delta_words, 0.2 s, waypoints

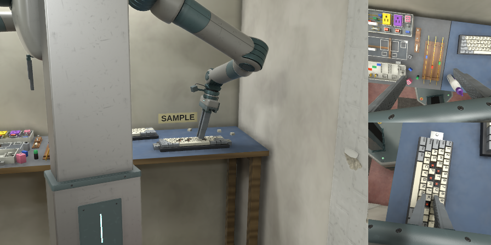R 73 486 1764, -23 97 -5, -21 1 98, 21. L -547 261 1703, 0 100 0, 89 0 46, 128. Base. Camera 1334, 0 24 97, 100 0 0

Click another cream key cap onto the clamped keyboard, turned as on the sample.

R left 4 away 7 tipaway 2 tipright 9 L right 0 tipaway 0 B500500500
